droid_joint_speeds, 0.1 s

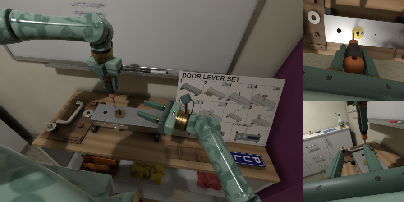R joints 15 43 -10 123 133 -57 -49, 436 -129 223, 25 97 -1, 97 -25 3, 44. L joints 121 12 -104 84 141 -101 93, 518 22 239, 0 0 -100, -12 -99 0, 32. Torso joints 254. Base. Camera 105 -202 584, 72 10 -69, 15 -99 1

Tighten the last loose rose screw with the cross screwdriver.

[0.00, 0.00, 0.00, -0.01, 0.01, -0.01, 0.00, 0.60, -0.35, 0.04, 0.48, 0.01, -0.15, -0.51, -1.89, 1.00, 0.000, 0.000, 0.000, 0.00]
